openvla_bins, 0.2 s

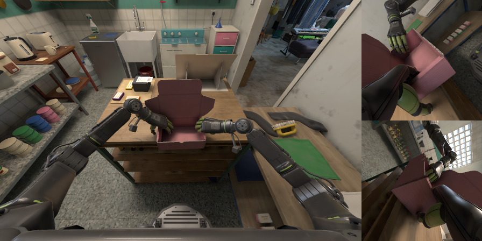R 114 58 666, -28 19 94, -95 -17 -25, 6, tips 15 38 123, 21 56 124, 4 60 124, -13 63 121, -27 67 109. L -105 70 671, 0 62 79, -100 -2 1, 67, tips 15 -6 124, 21 -88 126, 4 -88 125, -13 -89 121, -27 -91 109. Base. Head 0 48. Camera 564, 0 -67 -74

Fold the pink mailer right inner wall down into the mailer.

128 127 128 149 128 136 0 128 125 130 128 131 129 128 130 128 128 129 128 127 130 128 128 128 128 128 128 128 189 128 128 128 128 128 128 128 128 128 128 128 128 128 128 128 128 128 128 128 128
